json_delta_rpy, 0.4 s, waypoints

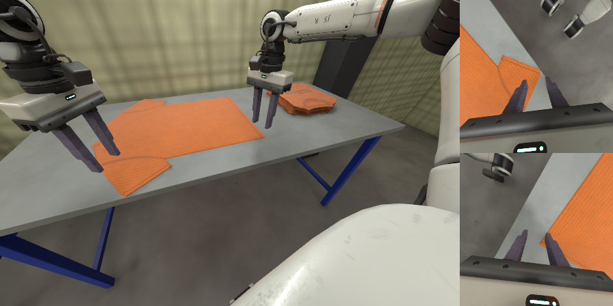R 494 -389 920, 0 0 -100, 98 20 0, 46. L 528 76 940, 0 0 -100, -77 64 0, 46. Base. Head -31 41. Camera 142 -43 1194, 64 -39 -66, -52 -86 0

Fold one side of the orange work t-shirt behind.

{"right": {"position": {"x": 60.5, "y": -59.3, "z": -45.7}, "rotation": {"roll": -0.1, "pitch": -0.4, "yaw": -24.2}}, "left": {"position": {"x": 22.3, "y": -8.1, "z": -64.6}, "rotation": {"roll": 0.0, "pitch": 0.0, "yaw": 15.6}}}
